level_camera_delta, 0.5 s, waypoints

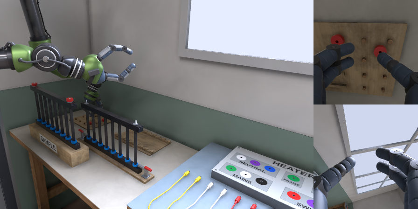R -85 111 727, 91 -25 33, -24 -97 -9, 30, tips 0 -24 146, 12 23 147, -12 23 147. L -368 534 1301, 6 99 9, -72 11 -68, 33, tips 0 26 145, 12 -24 146, -12 -24 146. Base. Camera 619, 1 34 94, 100 -3 0

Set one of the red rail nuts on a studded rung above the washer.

R500500500500500500500t500500500i500500500m500500500 L467538495491519508499t500499500i500500500m500500500 B500500500
